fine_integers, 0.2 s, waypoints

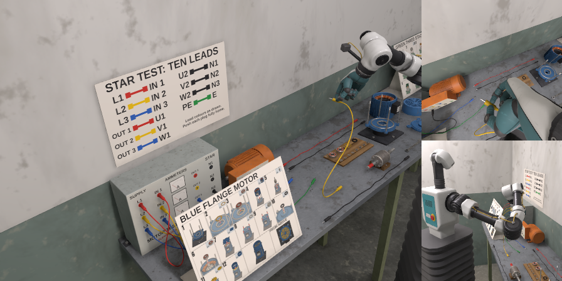R 405 -316 349, 44 45 -78, 19 -89 -42, 0, tips 19 35 107, 19 55 108, 7 45 62, -10 43 55, -22 42 50. Base. Camera 474 1017 1004, 26 -81 -52, -96 -25 -9
40487,-31645,34946,-25893,-1077,-6616,0,1920,3549,10686,1904,5455,10848,683,4528,6166,-992,4333,5531,-2181,4169,5049,0,0,0

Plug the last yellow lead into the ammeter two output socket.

40481,-31640,34969,-25895,-1089,-6621,16,2001,4578,10100,2079,4406,10196,681,4530,6157,-1028,4271,5548,-2145,4205,5020,-11,-13,-1
